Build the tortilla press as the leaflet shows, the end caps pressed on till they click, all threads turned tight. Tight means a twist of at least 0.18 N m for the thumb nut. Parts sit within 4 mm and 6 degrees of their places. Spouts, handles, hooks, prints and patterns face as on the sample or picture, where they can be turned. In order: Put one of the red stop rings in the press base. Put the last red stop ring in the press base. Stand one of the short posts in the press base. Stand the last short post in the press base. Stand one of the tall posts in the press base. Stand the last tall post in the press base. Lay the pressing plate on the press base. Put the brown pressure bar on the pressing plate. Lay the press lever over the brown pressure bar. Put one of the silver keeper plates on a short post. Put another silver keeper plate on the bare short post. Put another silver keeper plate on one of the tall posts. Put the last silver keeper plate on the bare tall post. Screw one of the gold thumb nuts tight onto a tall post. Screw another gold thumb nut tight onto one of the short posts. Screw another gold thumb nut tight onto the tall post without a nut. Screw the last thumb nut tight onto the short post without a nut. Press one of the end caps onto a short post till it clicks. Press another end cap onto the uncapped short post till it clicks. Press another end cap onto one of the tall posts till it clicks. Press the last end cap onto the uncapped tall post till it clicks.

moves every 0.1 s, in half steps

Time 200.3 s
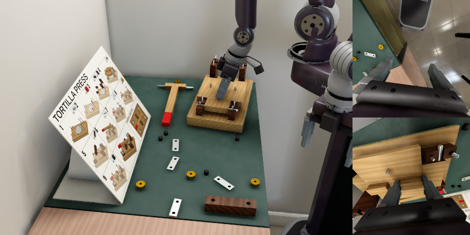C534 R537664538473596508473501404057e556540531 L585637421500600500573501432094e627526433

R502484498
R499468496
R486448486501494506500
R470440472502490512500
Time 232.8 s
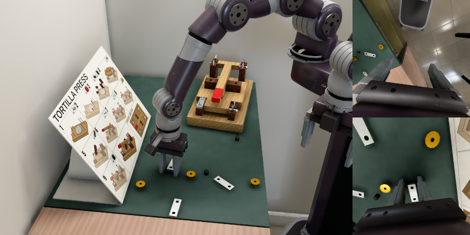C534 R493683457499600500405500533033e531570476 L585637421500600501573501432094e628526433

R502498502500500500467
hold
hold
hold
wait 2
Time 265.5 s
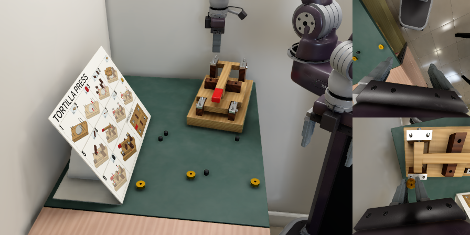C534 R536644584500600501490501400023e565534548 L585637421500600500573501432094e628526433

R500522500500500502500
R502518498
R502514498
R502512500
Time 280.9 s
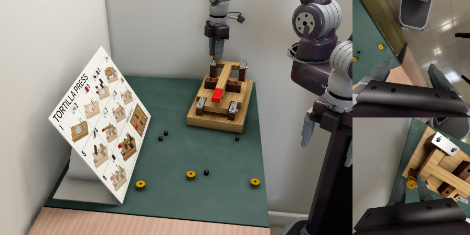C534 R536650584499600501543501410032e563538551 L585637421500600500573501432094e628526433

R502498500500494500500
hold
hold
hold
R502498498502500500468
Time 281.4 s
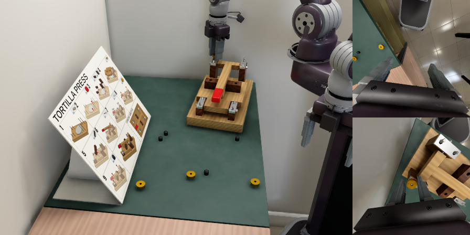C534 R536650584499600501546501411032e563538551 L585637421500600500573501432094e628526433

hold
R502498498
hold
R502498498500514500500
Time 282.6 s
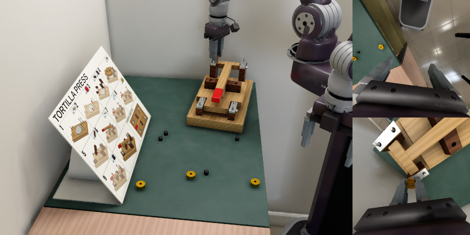C534 R536651584499600501425500434023e563538551 L585637421500600501573501432094e628526433

R502498500498622502500
R502498500498622502500
R502498500500624502500
R502498500500624502500
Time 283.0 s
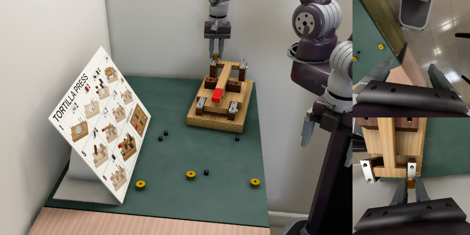C534 R536651584499600501401499515023e563538551 L585637421500600500573501432094e628526433

R502498500500624502500
R502498500500622502500
R502498500500622500500
R502498500500622500500
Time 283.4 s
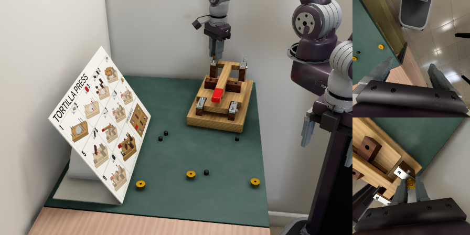C534 R536651584499600501450499586023e563538551 L585637421500600500573501432094e628526433

R502498500500622500500
R502498500500610500500
R502498500500586502500
R502498500500556502510
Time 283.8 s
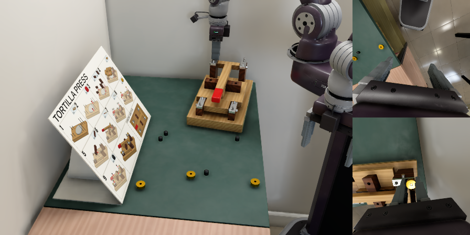C534 R536651584499600501523499597023e563538551 L585637421500600500573501432094e628526433

R502498500500526500509
hold
R502498498
R502498498500486500500
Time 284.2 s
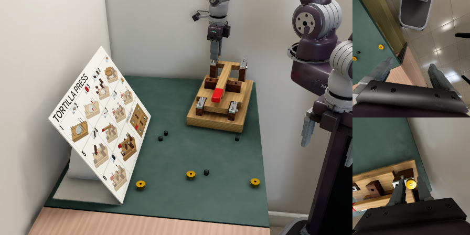C534 R536651584499600501534499594032e563538551 L585637421500600500573501432094e628526433

R502498498500462500500
R502498498500432500500
R502498498500404500500
R502498500500386500500
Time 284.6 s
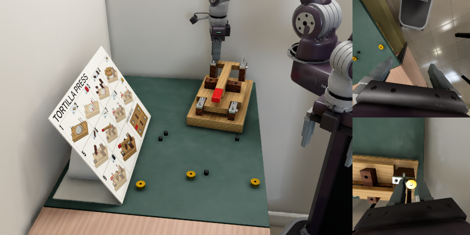C534 R536651584499600501490499599032e563538551 L585637421500600500573501432094e628526433

R502498500500380500500
R502498500500378500500
R502498498500378500500
R502498498500376500500
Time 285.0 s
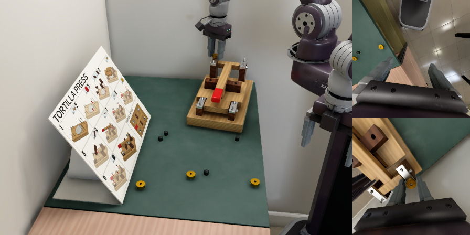C534 R536651584499600501418499557032e563538551 L585637421500600500573501432094e628526433

R502498500500376500500
R502498500500378500500
R502500500500378500500
R502500498502378500500
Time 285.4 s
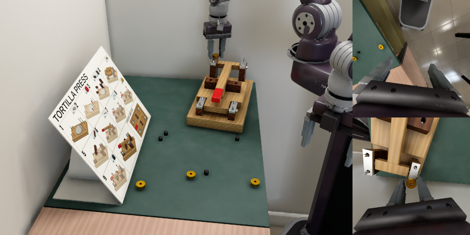C534 R536651584499600501404499472032e563538551 L585637421500600500573501432094e628526433

R502498498502378500500
R502496498500376500500
R502498500500378500500
R502498500500378500500
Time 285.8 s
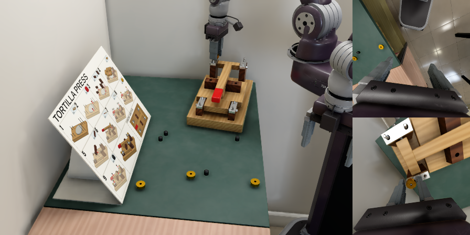C534 R536651584499600501460500408032e563538551 L585637421500600500573501432094e628526433

R502498500502376500500
R502498498502390500500
R502498498500412500500
R502498498500444500500
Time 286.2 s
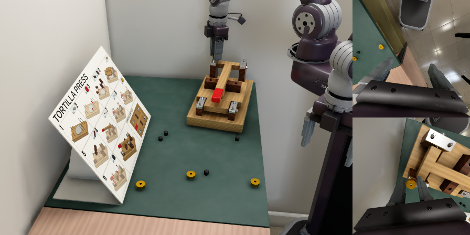C534 R536651584499600501535501407032e563538551 L585637421500600500573501432094e628526433

hold
R502498500500494500500
R502498500
hold
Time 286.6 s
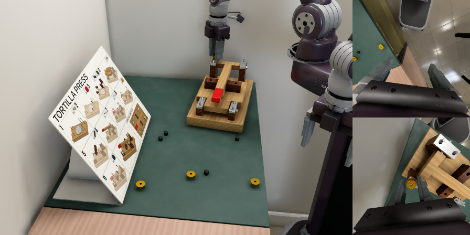C534 R536651584499600501546501411032e563538551 L585637421500600500573501432094e628526433

hold
R502498498500500500468
hold
hold
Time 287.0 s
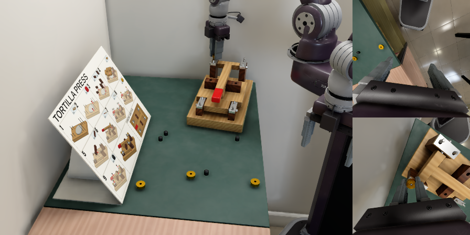C534 R536651584499600501546501411023e563538551 L585637421500600500573501432094e628526433

hold
R502498500500514500500
R502498500500538500500
R502498500500568500500
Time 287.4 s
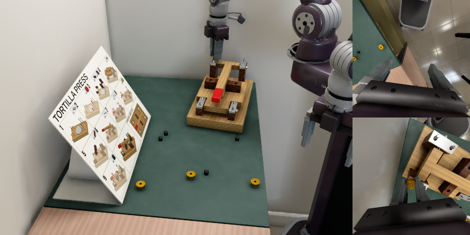C534 R536651584499600501529501404023e563538551 L585637421500600500573501432094e628526433

R502498500500598500500
R502498500500614500500
R502498498500620500500
R502498498500622500500
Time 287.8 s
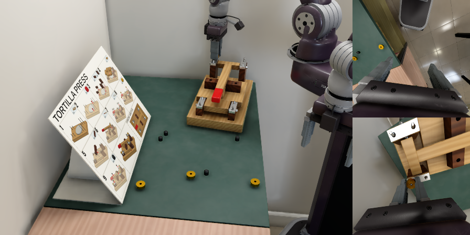C534 R536651584499600501451500413023e563538551 L585637421500600500573501432094e628526433

R502498498500622500500
R502498500500622500500
R502498500500622500500
R502498500500624502500
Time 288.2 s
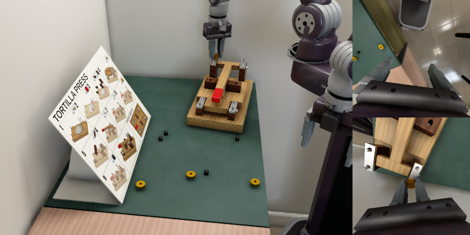C534 R536651584500600501404500472023e563538551 L585637421500600500573501432094e628526433

R502498500500624502500
R502498498500624502500
R502498498498622502500
R502498498498622502500
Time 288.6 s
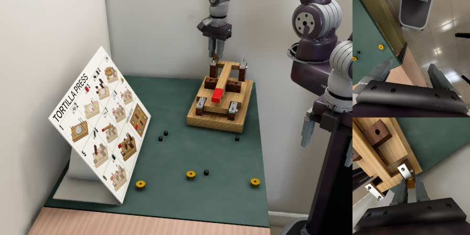C534 R536651584499600501424499565023e563538551 L585637421500600500573501432094e628526433

R502498500500622500500
R502498500500624500500
R502498500500622500500
R502498500500608500500
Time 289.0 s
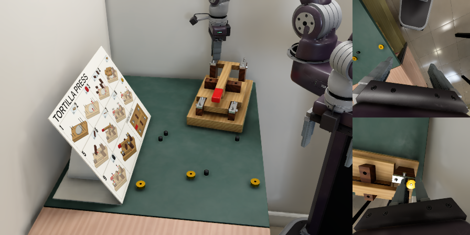C534 R536651584499600501501499600023e563538551 L585637421500600501573501432094e628526433

R502498500500586500500
R502498498500556500510
R502498498500526502509
hold
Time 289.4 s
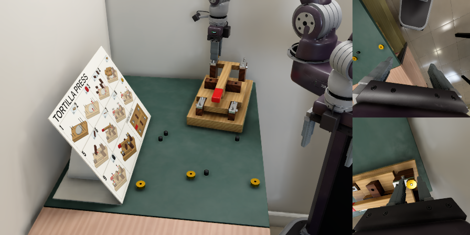C534 R536651584499600501534499594032e563538551 L585637421500600500573501432094e628526433

hold
R502498500500486500500
R502498500500462498500
R502500500500432500500
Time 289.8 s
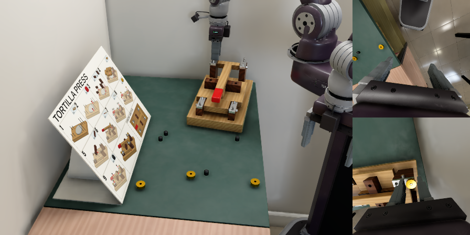C534 R536651584499600501517499599032e563538551 L585637421500600500573501432094e628526433

R502500498500404500500
R502498498500386500500
R502496500502378500500
R502498500502378500500
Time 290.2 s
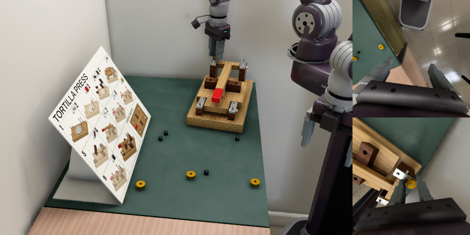C534 R536651584499600501440498580032e563538551 L585637421500600500573501432094e628526433

R502498498500376500500
R502498498500378500500
R502498500500378500500
R502498500500378500500
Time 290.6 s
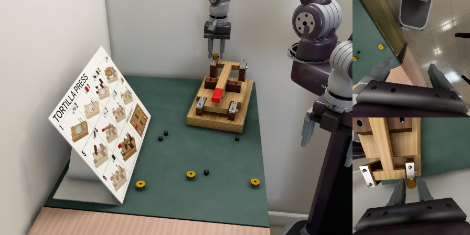C534 R536651584499600501400499504032e563538551 L585637421500600500573501432094e628526433

R502498500500376500500
R502498498502378500500
R502498498502380500500
R502498498502378500500
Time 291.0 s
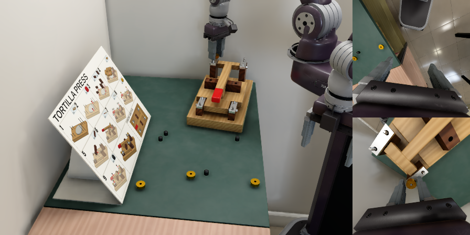C534 R536651584499600501432500426032e563538551 L585637421500600500573501432094e628526433

R502498500500378500500
R502498500500376500500
R502498500502376500500
R502498498502390500500
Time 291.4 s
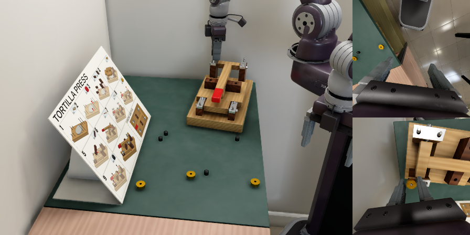C534 R536651584499600501513501401032e563538551 L585637421500600500573501432094e628526433

R502498498502414500500
R502498500500444500500
R502498500500474500500
hold
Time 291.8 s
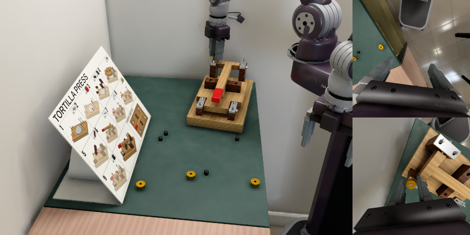C534 R536651584499600501546501411032e563538551 L585637421500600500573501432094e628526433

hold
R502498498500502500468
hold
hold
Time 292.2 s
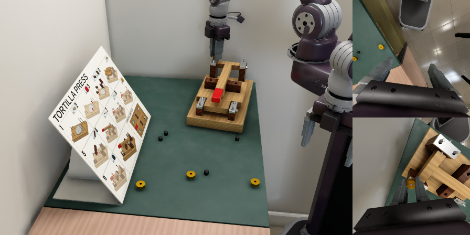C534 R536651584499600501545501411023e563538551 L585637421500600500573501432094e628526433

hold
R502498498500504500500
R502498498500524500500
R502498498500548500500
R502498498500580500500
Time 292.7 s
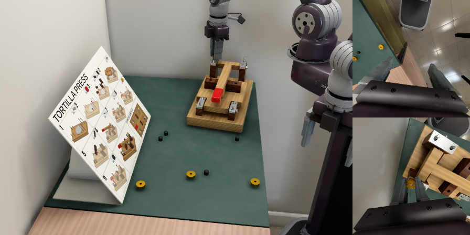C534 R536651584499600501530501405023e563538551 L585637421500600500573501432094e628526433

R502498498500604500500
R502498498500616500500
R502498498500620500500
R502498498498620500500
